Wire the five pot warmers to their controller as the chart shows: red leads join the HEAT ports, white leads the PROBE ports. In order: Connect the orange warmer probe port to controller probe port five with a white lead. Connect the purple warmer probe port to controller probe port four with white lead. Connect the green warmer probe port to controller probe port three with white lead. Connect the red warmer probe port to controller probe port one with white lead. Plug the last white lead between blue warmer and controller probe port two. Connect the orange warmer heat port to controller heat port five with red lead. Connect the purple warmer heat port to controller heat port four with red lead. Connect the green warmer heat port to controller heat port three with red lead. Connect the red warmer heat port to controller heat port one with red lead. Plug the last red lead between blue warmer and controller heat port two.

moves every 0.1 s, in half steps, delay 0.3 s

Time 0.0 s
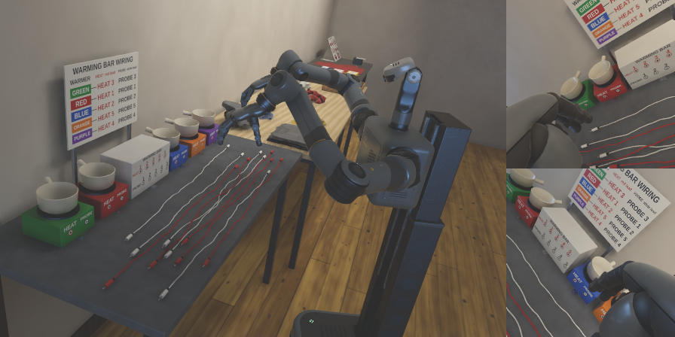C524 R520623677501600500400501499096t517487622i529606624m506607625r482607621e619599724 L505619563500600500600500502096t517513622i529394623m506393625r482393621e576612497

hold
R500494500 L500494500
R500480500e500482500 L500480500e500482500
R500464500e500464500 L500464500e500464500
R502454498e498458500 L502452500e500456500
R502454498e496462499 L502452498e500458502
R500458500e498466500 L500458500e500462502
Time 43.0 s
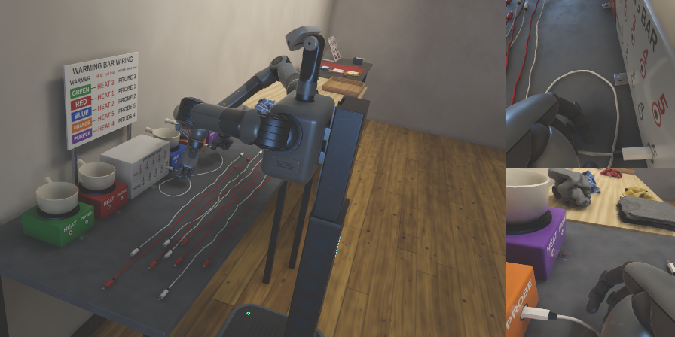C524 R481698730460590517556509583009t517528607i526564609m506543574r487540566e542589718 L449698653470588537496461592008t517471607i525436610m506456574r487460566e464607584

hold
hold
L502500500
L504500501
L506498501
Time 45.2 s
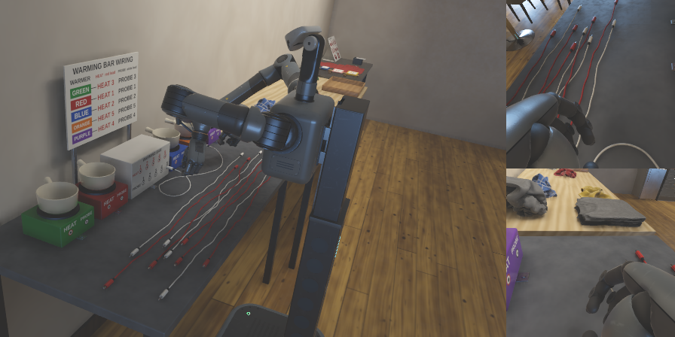C524 R491690730468589532580508559009t517528607i526564609m506543574r487540566e546587719 L455680618461591514461470587008t517471607i526436609m506456575r487460566e456593561

R515504499502532502500 L480506406488466498500
R513502498502532500500 L480508408488466500500
R513502498502532500500 L478508410490466500500
R515502499502530500500 L476510409490466498500
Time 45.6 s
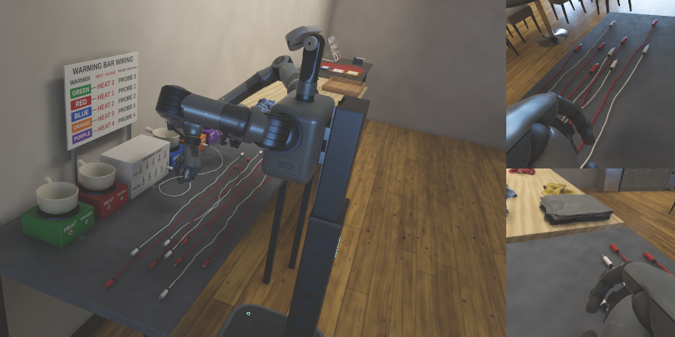C524 R495690730475588540592508538009t517528607i526564609m506543574r487540566e543589718 L452679597460592496440477576008t517471607i526436609m506456575r487460566e455591546

R515504499500530500500e490504498 L474510407490466498500
R514504501500532502500 L474510407490466500500
R514504501502532502500 L476510409490466500500
R514504501502532500500 L476512409488466500500
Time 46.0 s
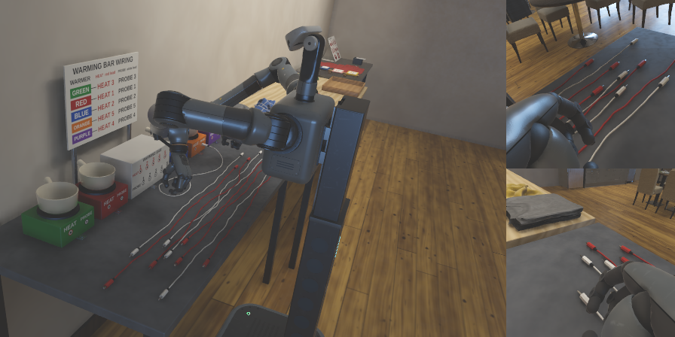C524 R498691730486588546598508515009t517528607i526564609m506543574r487540566e541590718 L447681576464591480422482559008t517471607i526436609m506456575r487460566e456591532

R512504500502532500500 L475514411490466500500
R512504500502532500500 L479518412490466500500e516500460
R515504499502530502500 L481522414490468500500
R514504501502530502500 L483524425492472500500
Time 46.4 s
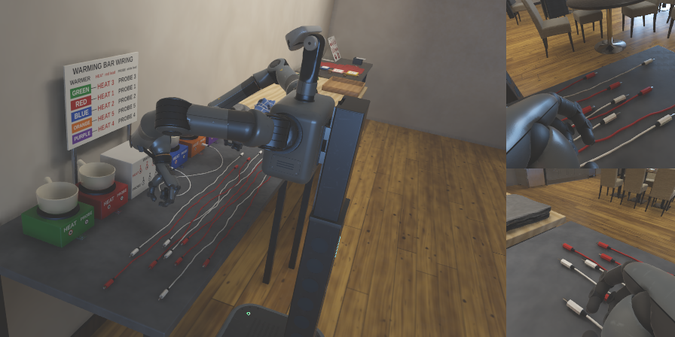C524 R502692730498587550599509488009t517528607i526564609m506543574r487540566e540592718 L442684552473589462407487535008t517471607i526436609m506456575r487460566e460592520

R514504503502532500500 L489526434492476500500
R514504501500532500500 L491524443494484501500
R512504500500530502500 L493522456498492500500
R516506501502522502500 L497516467
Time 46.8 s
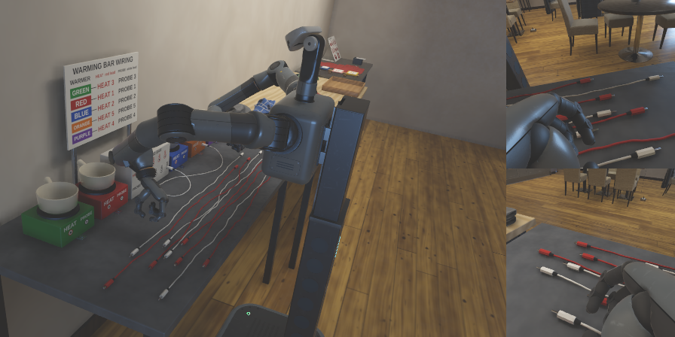C524 R506693730510586550593510464009t517528607i526564609m506543574r487540566e540595719 L439690536482586452402488516008t517471607i526436609m506456575r487460566e462595514

R518504502502512500500 L499512475
R512502500500504500500 L500506488
hold
hold
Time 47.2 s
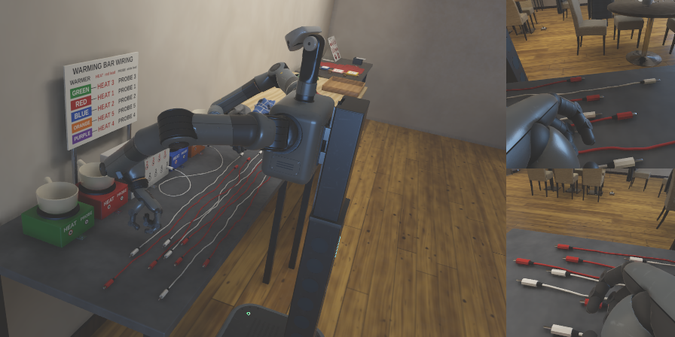C524 R509693730516585550587511452009t517528607i526564609m506543574r487540566e542596719 L438693529483586451402489514008t517471607i526436609m506456575r487460566e464596511

hold
L500500500
hold
L498500500
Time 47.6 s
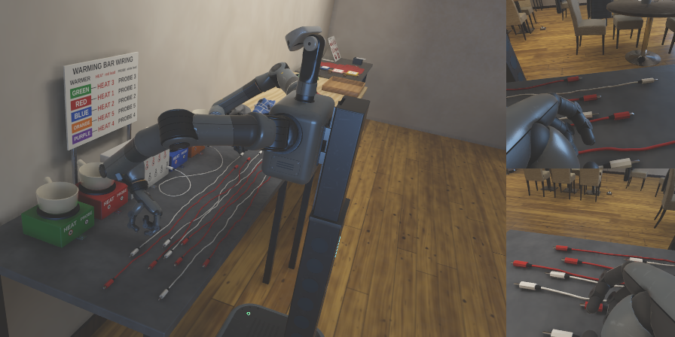C524 R509694730516586549587511452009t517528607i526564609m506543574r487540566e542596719 L438693529483586451402489515008t517471607i526436609m506456575r487460566e464596511

hold
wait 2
R504508511 L498508489
R506518520500502500500 L497520477
R509530526 L496530471
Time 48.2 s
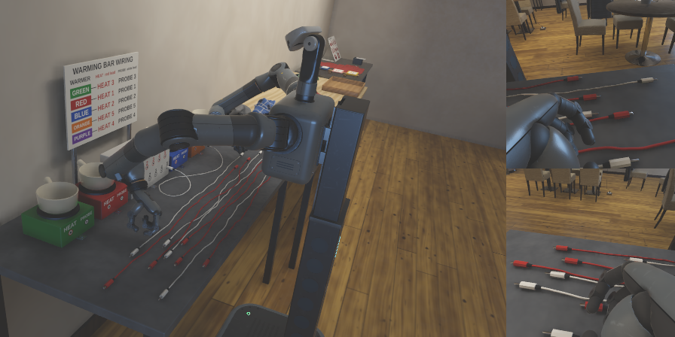C524 R509694730516586549587511452009t517528607i526564609m506543574r487540566e542596719 L438693529483586451402489515008t517471607i526436609m506456575r487460566e464596511

R509538526500502500500 L496538471
R508540520 L495540476
R503536513e486518497 L497538485
R503528507e487508495 L500528492
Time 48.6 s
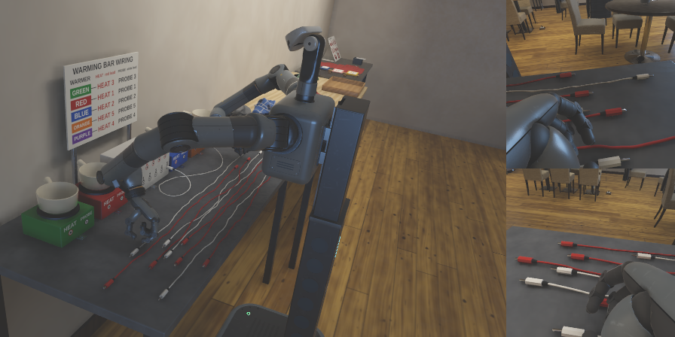C524 R511700735517586549586511451009t517528607i526564609m506543574r487540566e541600719 L437699523483586451402489514008t517471607i526436609m506456575r487460566e464599510

R502520502e490510498 L501520496
L500512498
R500508500t500505501i500495500 Lt501496500i500504500r500500501
hold
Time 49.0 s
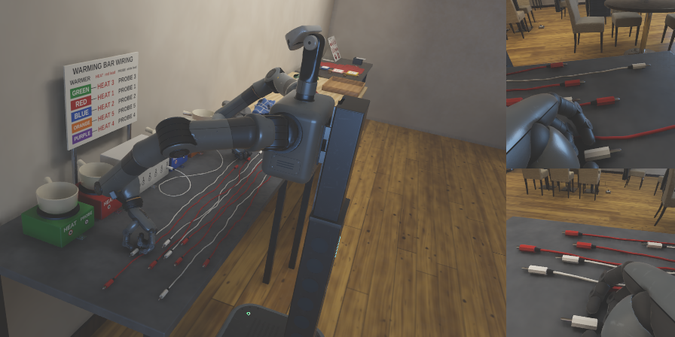C524 R512706737517586548586511450009t517528607i526564609m506543574r487540566e539602719 L437705521483586451402489514008t517471607i525436608m506456575r487460566e463602511

Rt500504500i500495500 Li499504500
Rt500502500i500495500 Lt500498500i500504500
Ri500495500 Lt500498500i500504500
Rt500502500i500497500 Lt500498500i500505500
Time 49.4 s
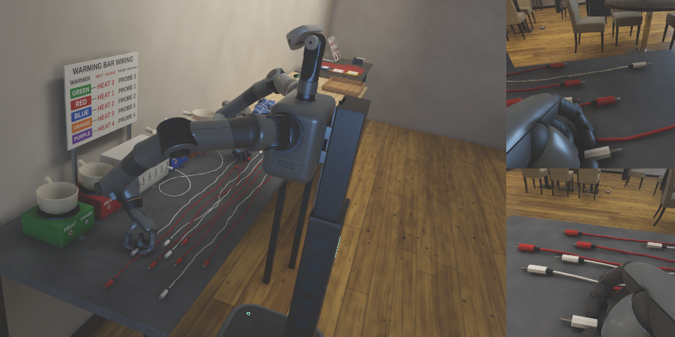C524 R512706737517586548586511450002t517533608i525560609m506543574r487540566e539603719 L437705521484586452402490514003t518468607i525439609m506456575r487461566e463602511

Rt500501499i500497498 Lt500497500i500505500
Rt501505497i500494496m500500498r500501498 Lt500499499i500502499
Rt501508496i499491495m500500497r500500497 Lt501496498i500504497m500500498r500499499
Rm500500497r500500497 Lt501492497i500507496m500500497r500500497
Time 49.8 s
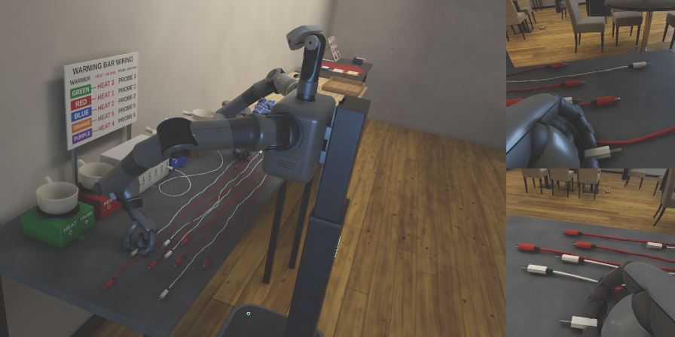C524 R512706737517586548586511450000t517533608i525556609m506543574r487540566e539603719 L437705521484586452402489514000t518466607i525443609m506456575r487461566e463602511

R498502502t501507497m500500497r500500497 L498504500m500500497
R497492504m500500497r500500497 L496494499m500500497r500500497
R497482504m500500497r500500497 L496484499i499507496m500500497r500500497
R500476500i500493497m500500497r500500497 L500478500498498502500i499506497m500500497r500500497
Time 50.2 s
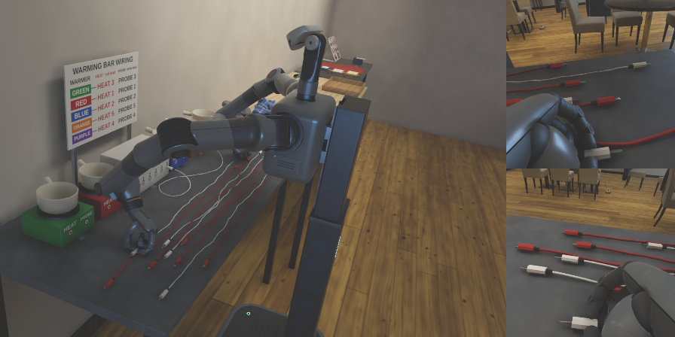C524 R512706737517586548586511451000t517534607i525555609m506543571r487540563e539602719 L437705521484586452402489514000t517465607i525444608m506456572r487460564e463602511

R502474498t502504499i500495498m500500497 L502474500t501496498i500504498m500500497r500500497
R501472496i500496498m500500497r500501498 L502470502t501497499m500500497r500499498
R497468495m500501498 L503466505m500500497
R497464493r500502500 L503464507r500498500
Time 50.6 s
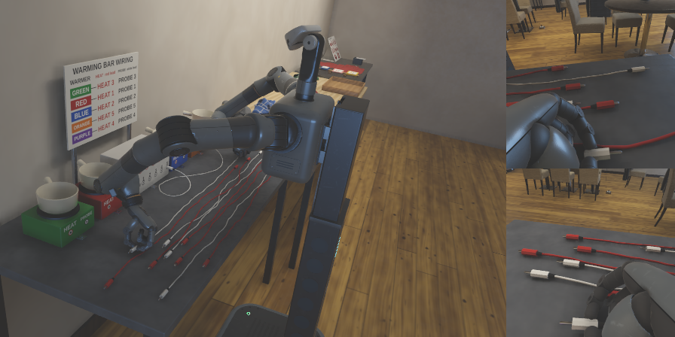C524 R512700737517586549586511451000t517534608i525555609m506544566r487540559e541600719 L437700521483586451402488514000t517465607i525444609m506456568r487460559e464600510

R497470493t501504498m500501500 L501472506r500498500
L502488502
hold
L500500500
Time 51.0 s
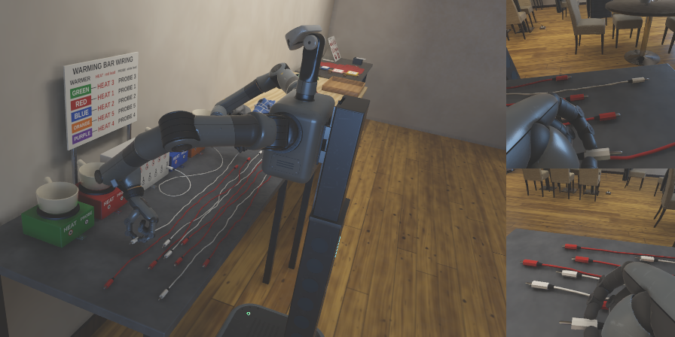C524 R511694736517586549586511451000t517534608i525555609m506544565r487542558e543596720 L437694522483586451402488514000t517465607i525444609m506456565r487458559e465596508

hold
R499496504t501507497i499494496m500500501 L503496507t501494497i499506497m500500501
R500486512500496500500t502510495i499490494 L506490522t502490496i499510495
R498482518500490500500t502512494i499489493m500500499r500500499 L511482537500504500500t502489495i499511494m500499499r500500499
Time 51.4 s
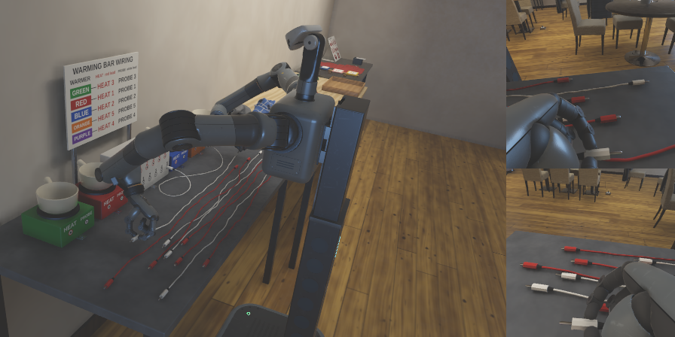C524 R511694736517586549586511451000t517534608i525555609m506545565r487542558e543596720 L437694522483585451402489514000t517465607i525444609m506456565r487458559e465596508

R500482522500480500500 L514474550502512500500t503488495
R499484524498472500500t503512495m500500498 L515470564502520500500m500499498r500500498
R499486526498470498500r500500499 L519466575504528499500
R498490528500470498500 L524466581504532499500i499511493e487478532
